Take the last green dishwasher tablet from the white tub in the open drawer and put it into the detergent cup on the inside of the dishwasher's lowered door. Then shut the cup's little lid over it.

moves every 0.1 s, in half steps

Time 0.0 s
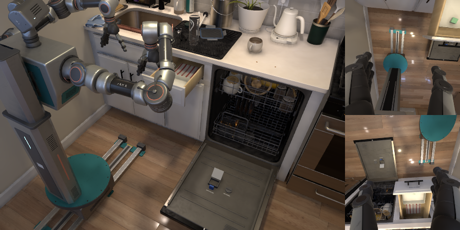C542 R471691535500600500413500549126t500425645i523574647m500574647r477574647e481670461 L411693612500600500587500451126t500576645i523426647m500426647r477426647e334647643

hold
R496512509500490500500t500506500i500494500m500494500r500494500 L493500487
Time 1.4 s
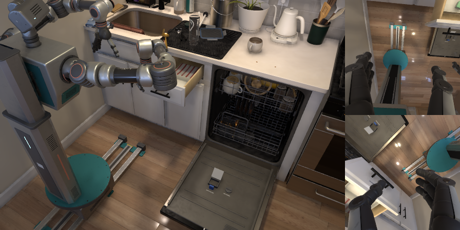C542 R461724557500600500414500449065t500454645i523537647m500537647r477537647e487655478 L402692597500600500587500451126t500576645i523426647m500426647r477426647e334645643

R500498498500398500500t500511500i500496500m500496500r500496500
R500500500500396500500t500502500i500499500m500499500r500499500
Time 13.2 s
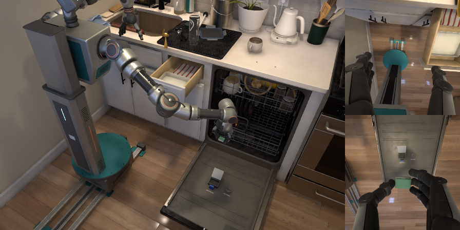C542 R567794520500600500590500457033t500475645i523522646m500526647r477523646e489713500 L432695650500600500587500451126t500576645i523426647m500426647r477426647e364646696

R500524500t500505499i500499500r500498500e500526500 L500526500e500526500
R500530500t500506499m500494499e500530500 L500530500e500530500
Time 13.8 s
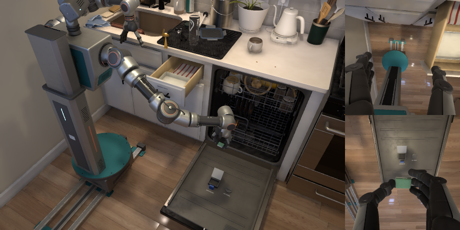C542 R567807520500600500590500457033t500476645i523521646m500526647r477523647e489725501 L432708650500600500587500451126t500576645i523426647m500426647r477426647e364658696

R502536500500498500500t500502499m500496499r500500499e502536500 L500536500e500536500
R502536500e502540500 L500538500e500540500
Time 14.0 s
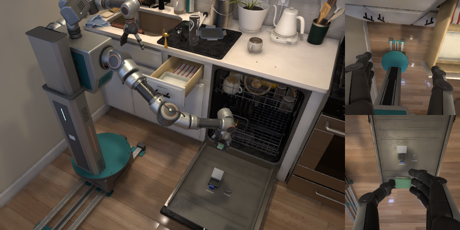C542 R567811520500600500591500458033t500475645i523522646m500526647r477523646e489729501 L432711650500600500587500451126t500576645i523426647m500426647r477426647e364662696

R500542500500500500500e500542500 L500542500e500544500
R500542500e500542500 L500542500e500542500
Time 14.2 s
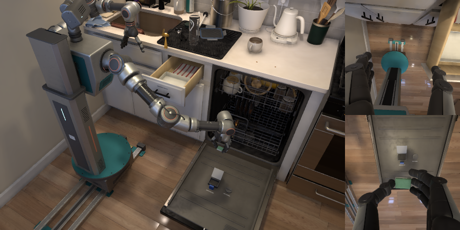C542 R567816520500600500590500457033t500475645i523522646m500526647r477523646e489734501 L432716650500600500587500451126t500576645i523426647m500426647r477426647e364667696

R500542500t500505499i500499500m500494499r500498500e500542500 L500542500e500540500
R500542500t500506499i500498500e500542500 L500542500e500540500
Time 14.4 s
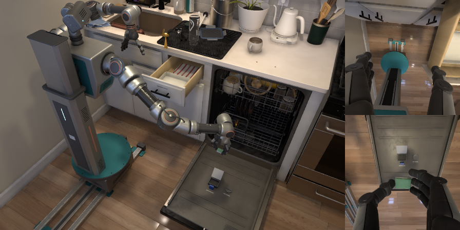C542 R567820520500600500590500457033t500475645i523522646m500526647r477522646e489738501 L432721650500600500587500451126t500576645i523426647m500426647r477426647e364672696

R500538500t500507498m500493498r500497500e500540498 L500540500e500540500
R500540500e500540498 L500540500e500542500
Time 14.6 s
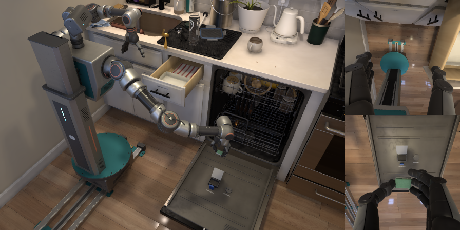C542 R567825520500600500590500457032t500476645i523521646m500526647r477522646e489743501 L432726650500600500587500451126t500576645i523426647m500426647r477426647e364676696

R500542500t500505499m500494499r500498500e500542500 L500542500e500544500
R500542500t500504499r500499500e500542500 L500542500e500542500
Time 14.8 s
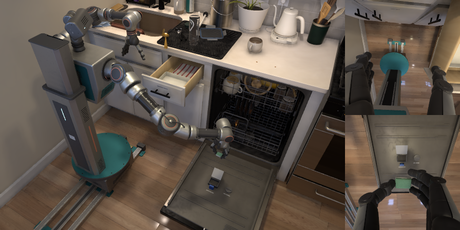C542 R567829520500600500590500457032t500476645i523520646m500526647r477522647e489747501 L432730650500600500587500451126t500576645i523426647m500426647r477426647e364681696

R500542500i500501500m500495499e500542500 L500542500e500542500
R500540500t500503499e500542500 L500540500e500540500
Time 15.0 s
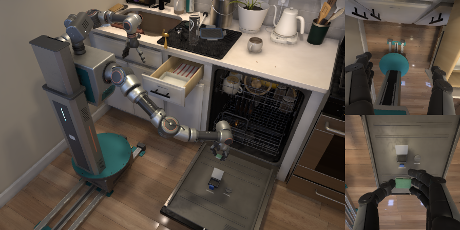C542 R567834520500600500590500457032t500476645i523521646m500526647r477522647e489752501 L432735650500600500587500451126t500576645i523426647m500426647r477426647e364686696

R500538500r500500499e500540500 L500538500e500540500
R500538500t500502500e500538500 L500538500e500538500
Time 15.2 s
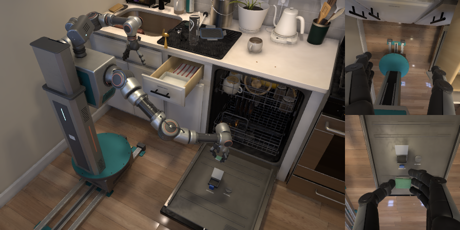C542 R567838520500600500590500457033t500476645i523521646m500526647r477523646e489757501 L432739650500600500587500451126t500576645i523426647m500426647r477426647e364690696

R500538500i500501500e500538500 L500540500e500538500
R500538500e500538500 L500538500e500538500
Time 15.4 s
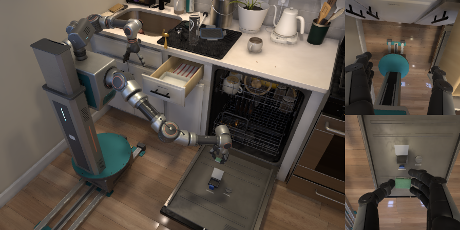C542 R567843520500600500590500457033t500475645i523522646m500526647r477523646e489761501 L432744650500600500587500451126t500576645i523426647m500426647r477426647e364695696

R500538500m500496499e500538500 L500538500e500538500
R500538500e500538500 L500538500e500538500
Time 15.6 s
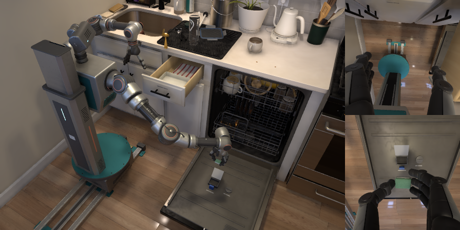C542 R567847520500600500590500457033t500475645i523522646m500526647r477523646e489765501 L432748650500600500587500451126t500576645i523426647m500426647r477426647e364699696

R500538500e500538500 L500538500e500538500
R500538500r500500501e500538500 L500538500e500538500
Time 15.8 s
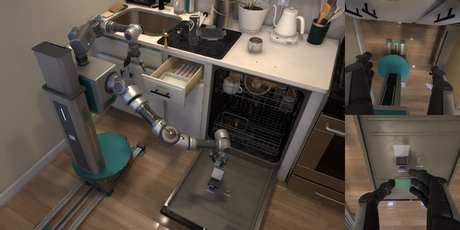C542 R567851520500600500590500457033t500475645i523522646m500526647r477523646e489769501 L432752650500600500587500451126t500576645i523426647m500426647r477426647e364703696

R500540500e500540500 L500540500e500540500
R500538500e500540500 L500538500e500540500
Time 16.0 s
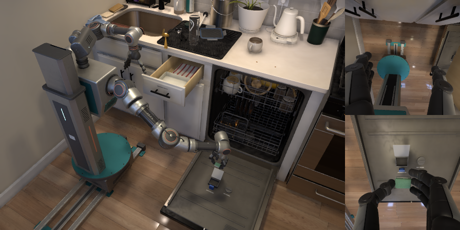C542 R567856520500600500590500457033t500475645i523522646m500526647r477523647e489774501 L432757650500600500587500451126t500576645i523426647m500426647r477426647e364707696

R500540500t500502499e500538500 L500540500e500540500
R500538500e500538500 L500538500e500538500
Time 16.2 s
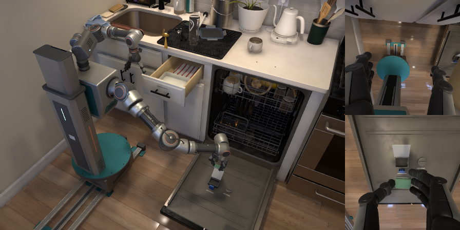C542 R567860520500600500590500457033t500475645i523522646m500526647r477523647e489778501 L432761650500600500587500451126t500576645i523426647m500426647r477426647e364712696

R500538500e500538500 L500538500e500538500
R500538500i500501500m500497499e500538500 L500538500e500538500
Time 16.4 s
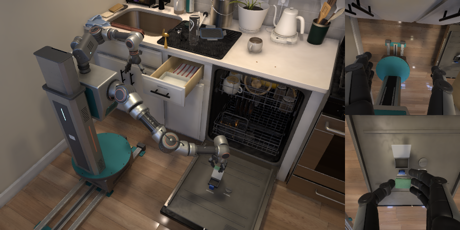C542 R567864520500600500590500457033t500475645i523522646m500526647r477523647e489782501 L432765650500600500587500451126t500576645i523426647m500426647r477426647e364716696

R500538500e500538500 L500538500e500538500
R500536500t500504499i500499500m500496499e500538498 L500536500e500536500
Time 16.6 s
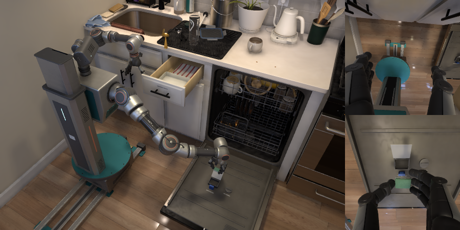C542 R567868520500600500590500457033t500475645i523523646m500526647r477523647e489787501 L432769650500600500587500451126t500576645i523426647m500426647r477426647e364720696

R500538500m500495499r500499499e500540500 L500540500e500540500
R500540500t500505499m500494499r500498499e500540500 L500540500e500540500
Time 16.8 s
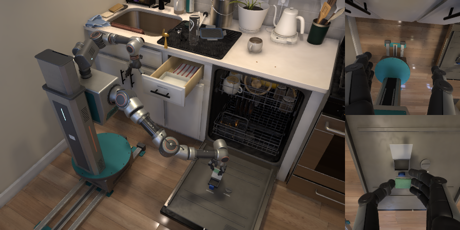C542 R567873520500600500590500457033t500475645i523522646m500526647r477523646e489791501 L432774650500600500587500451126t500576645i523426647m500426647r477426647e364725696

R500540500e500540500 L500538500e500538500
R500538500r500499500e500538500 L500538500e500538500
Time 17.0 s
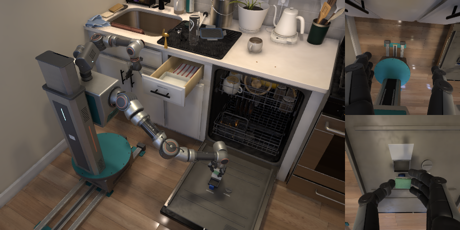C542 R567877520500600500590500457033t500475645i523521646m500526647r477522646e489795501 L432778650500600500587500451126t500576645i523426647m500426647r477426647e364729696

R500538500t500504499m500495499e500538500 L500538500e500538500
R500534500t500503499e500536498 L500536500e500538500
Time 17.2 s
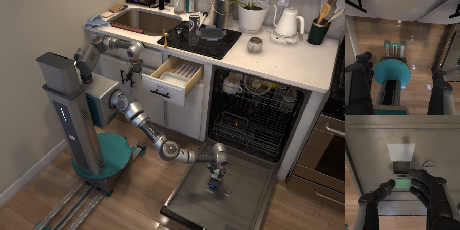C542 R567881520500600500590500457033t500475645i523521646m500526647r477522646e489800501 L432782650500600500587500451126t500576645i523426647m500426647r477426647e364733696

R500528500i500501500m500496499r500500501e499534496 L500530500e500534498
R500522500e499530496 L500522500e500528498
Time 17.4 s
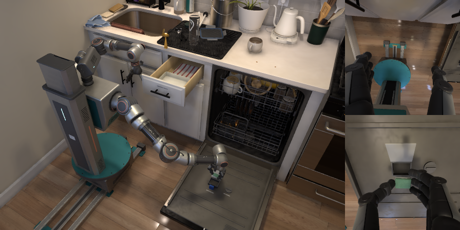C542 R567884520500600500590500457033t500475645i523522646m500526647r477523647e489803500 L432785650500600500587500451126t500576645i523426647m500426647r477426647e364737696

R500516500t500502499e500520498 L500514500e500518500
R500510500r500500499e500508500 L500508500
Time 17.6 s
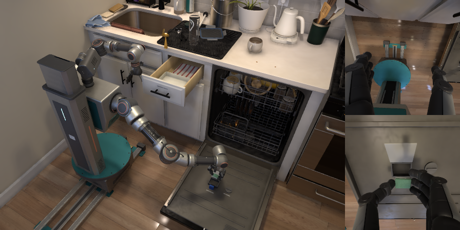C542 R567885520500600500590500457033t500475645i523522646m500526647r477523647e489806500 L432786650500600500587500451126t500576645i523426647m500426647r477426647e364739696

Rt500502500
Rt500503500r500499499
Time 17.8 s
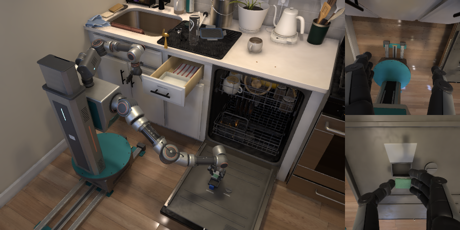C542 R567886520500600500590500457033t500475645i523522646m500526647r477523646e489806500 L432786650500600500587500451126t500576645i523426647m500426647r477426647e364739696

Rt500506499i500499500m500494499r500498500
Rt500507498i500498499m500494498
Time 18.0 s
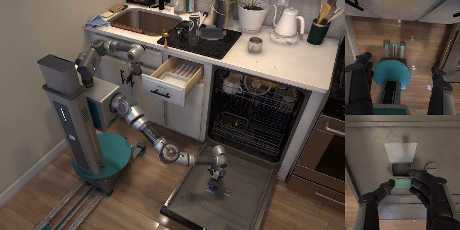C542 R567886520500600500590500457033t500475645i523522646m500526647r477522646e489806500 L432786650500600500587500451126t500576645i523426647m500426647r477426647e364739696

R500500500t500506499i500499500m500494499
R500508500t500504499m500495499r500499500
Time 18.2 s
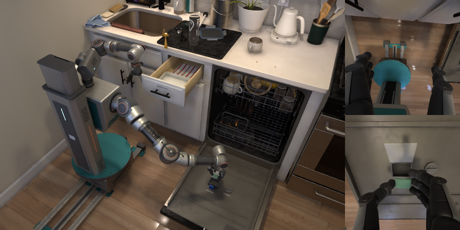C542 R567886520500600500590500457032t500476645i523521646m500526647r477522647e489806500 L432787650500600500587500451126t500576645i523426647m500426647r477426647e364739696

R498524500500502500500t500503499
R496540501t500502499i500501500m500496499r500500499
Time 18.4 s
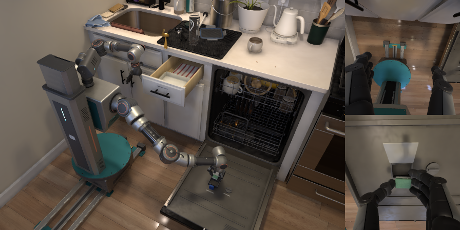C542 R567889520500600500590500457033t500476645i523521646m500526647r477522647e489807501 L432787650500600500587500451126t500576645i523426647m500426647r477426647e364739696

R496550501500504500500
R496552501500504500500t500502500
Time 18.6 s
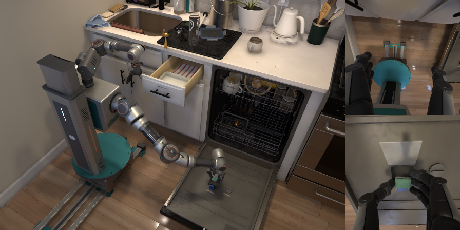C542 R567895520500600500589500455033t500475645i523522646m500526647r477523646e490809503 L432787650500600500587500451126t500576645i523426647m500426647r477426647e364739696

R498546500t500503499m500495499
R498538500500502500500t500505499i500499500m500494499r500498500
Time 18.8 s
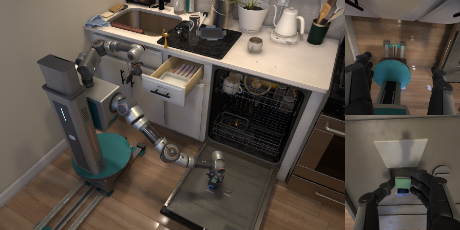C542 R566900520500600500589500455033t500475645i523522646m500526647r477523646e490811506 L432787650500600500587500451126t500576645i523426647m500426647r477426647e364739696

R498526500
R498516500500502500500t500503499m500497499r500499500
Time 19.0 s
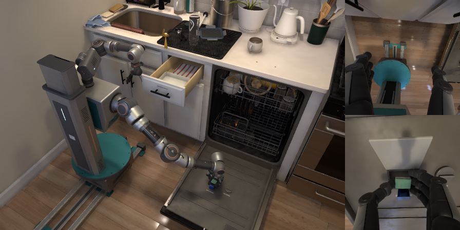C542 R566902520500600500589500454033t500476645i523521646m500526647r477522646e490813507 L432787650500600500587500451126t500576645i523426647m500426647r477426647e364739696

Rt500499500i500501500m500499500r500501500
Ri500502500m500501500
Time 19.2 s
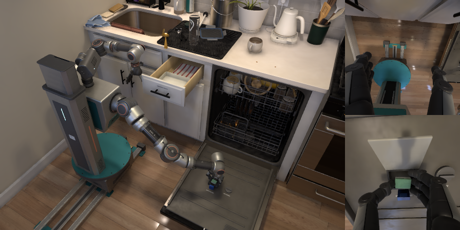C542 R566902520500600500589500454034t500475645i523521645m500526647r477523646e490813508 L432787650500600500587500451126t500576645i523426647m500426647r477426647e364739696

Rt500498500i500503501m500502500r500502500
Rt500497500i500504501m500503500r500503500
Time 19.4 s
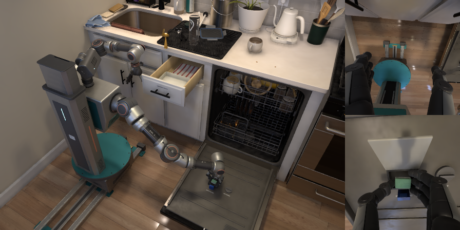C542 R566902520500600500589500454036t500474645i523521645m500528647r477523646e490813507 L432787650500600500587500451126t500576645i523426647m500426647r477426647e364739696

Rt500497500i500505501m500503500r500504500
Rt500494500i500508501m500503500r500506500
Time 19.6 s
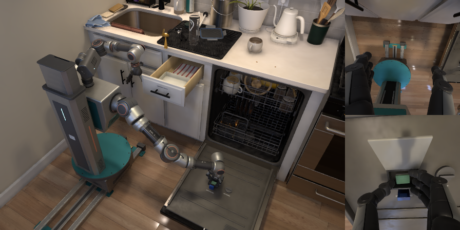C542 R566902520500600500589500454038t500474645i523521645m500529647r477525646e490813507 L432787650500600500587500451126t500576645i523426647m500426647r477426647e364740696

Rt500494500i500509501r500506500
Rt500493500i500510501r500506500
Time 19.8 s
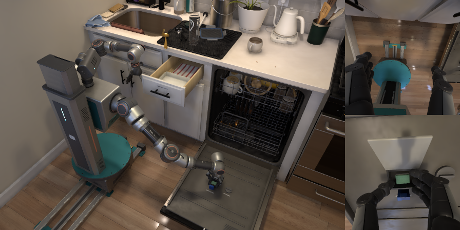C542 R566902520500600500589500454040t500472644i523525645m500530647r477529646e490813507 L432787650500600500587500451126t500576645i523426647m500426647r477426647e364740696

Rt500493501i500509501
Rt500494501r500501500
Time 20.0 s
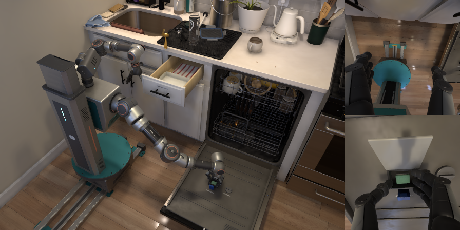C542 R566902520500600500589500454044t500468645i523528645m500530647r477531646e490813507 L432787650500600500587500451126t500576645i523426647m500426647r477426647e364740696

Rr500498500
Rt500499500r500497500
Rt500502500r500497500
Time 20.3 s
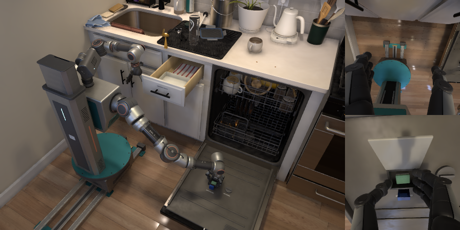C542 R566902520500600500589500454046t500466645i523529646m500530647r477530646e490813507 L432787650500600500587500451126t500576645i523426647m500426647r477426647e364740696

Rt500503500r500497500
R502496501t500505500i500498502m500494500r500496501
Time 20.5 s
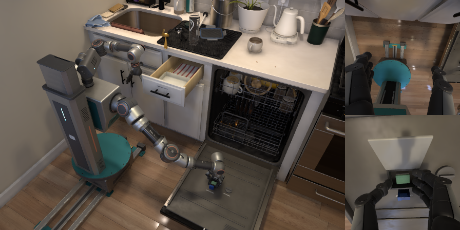C542 R566902520500600500589500454045t500468645i523529646m500530647r477528646e490813507 L432787650500600500587500451126t500576645i523426647m500426647r477426647e364740696

R503478505500502500500t500510500i500492502m500489500r500492501e498496492
R507454511t500502499i500500501m500498499r500501500e498488484
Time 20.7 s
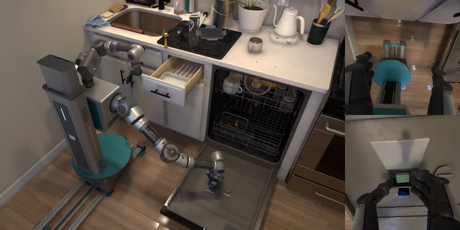C542 R566899521500600500588500453034t500472645i523526647m500524647r477524647e490812507 L432787650500600500587500451126t500576645i523426647m500426647r477426647e364740696

R510434516502504500500t500507499i500496499m500496499r500497500
R519434528t500512497i500494498m500494498r500494499
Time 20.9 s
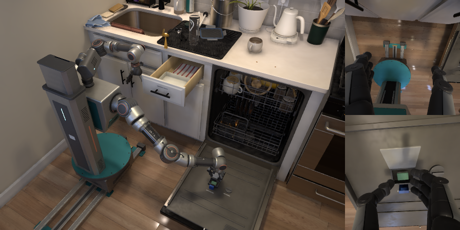C542 R568891523501600500587500451032t500474645i523526647m500524646r477525646e490810504 L432787650500600500587500451126t500576645i523426647m500426647r477426647e364740696

R530452548500502500500t500501500i500497499m500498500r500499500
R538472567t500503500i500495500m500496500r500496500
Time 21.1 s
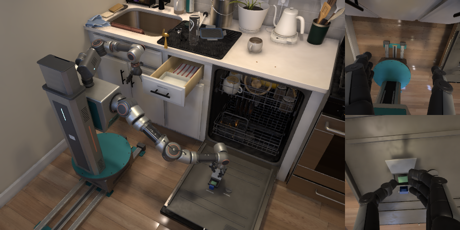C542 R572887529501600500587499451025t500478644i523522646m500521646r477522646e493807506 L432787650500600500587500451126t500576645i523426647m500426647r477426647e364740696

R543488576i500500501m500500501r500499500
R544498576t500506498i500497499m500497499r500496499e543506578
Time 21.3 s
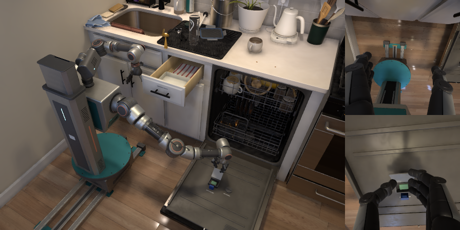C542 R576886538500600500587500451024t500478644i523521647m500520647r477521646e498807512 L432787650500600500587500451126t500576645i523426647m500426647r477426647e364740696

R544508576t500501501i500498500m500499500r500498500e539510587
R535524564t500502500m500498500
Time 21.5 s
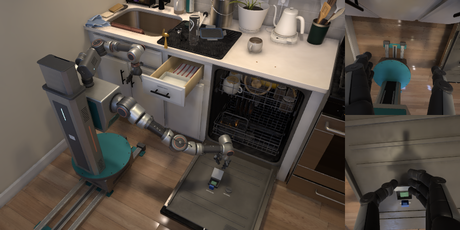C542 R581888546500600500587500451021t500480644i523520646m500519646r477519646e502808522 L432787650500600500587500451126t500576645i523426647m500426647r477426647e364739696

R518548535t500498502i500500501m500500501r500500501
R503550503t500502500i500499500m500499500r500499500
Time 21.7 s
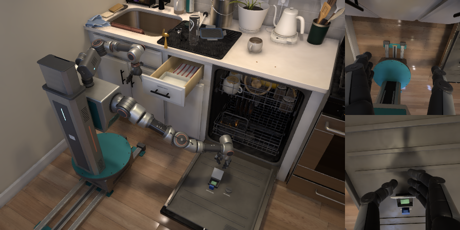C542 R582893548500600500587500451021t500480645i523520647m500519647r477519647e505809530 L432787650500600500587500451126t500576645i523426647m500426647r477426647e364739696

R489530478t500499500m500501500r500500501
R479502464t500499500r500499500
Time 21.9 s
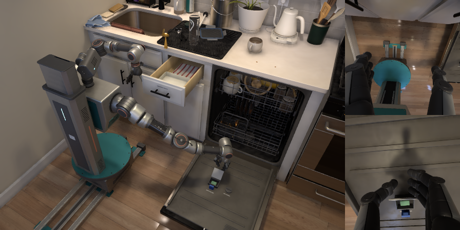C542 R580896545500600500587500451021t500480645i523519646m500519646r477519647e504810530 L432787650500600500587500451126t500576645i523426647m500426647r477426647e364740696

R476482458r500501500
R473476455r500500499
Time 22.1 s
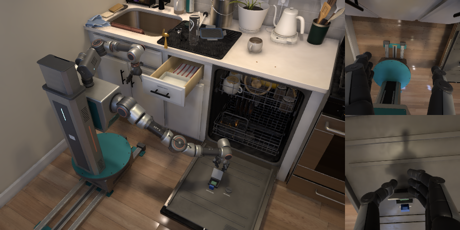C542 R578893540501600500587499451022t500479645i523519646m500520647r477519647e501810523 L432787650500600500587500451126t500576645i523426647m500426647r477426647e364740696

R469484448
R471490445m500499500e468498444
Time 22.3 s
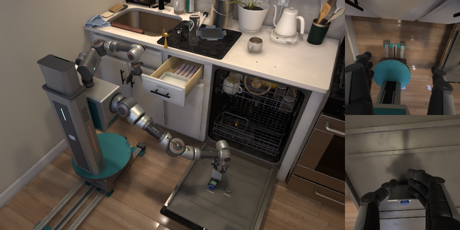C542 R575891534501600500587499451023t500479645i523519646m500520647r477519646e498808515 L432787650500600500587500451126t500576645i523426647m500426647r477426647e364740696

R468502444
R469516448
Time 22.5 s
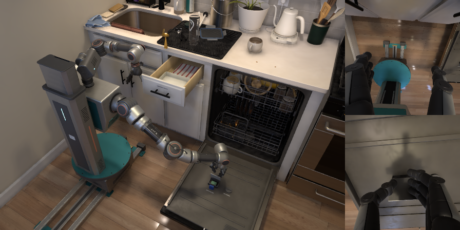C542 R571892528501600500587499451022t500479645i523519646m500519646r477519646e495809509 L432787650500600500587500451126t500576645i523426647m500426647r477426647e364740696

R473530453r500500501
R479538462
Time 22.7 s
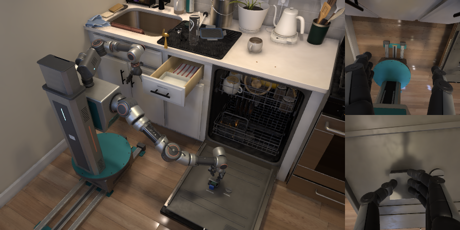C542 R568896524500600500587500451022t500479645i523519646m500519646r477519646e492810506 L432787650500600500587500451126t500576645i523426647m500426647r477426647e364740696

R486540475
R493534487
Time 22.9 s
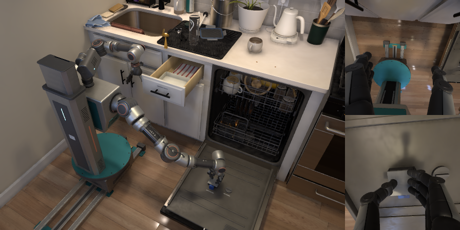C542 R567900521500600500587500451022t500479645i523519646m500519646r477519647e491811506 L432787650500600500587500451126t500576645i523426647m500426647r477426647e364740696

R495528495
R498520499
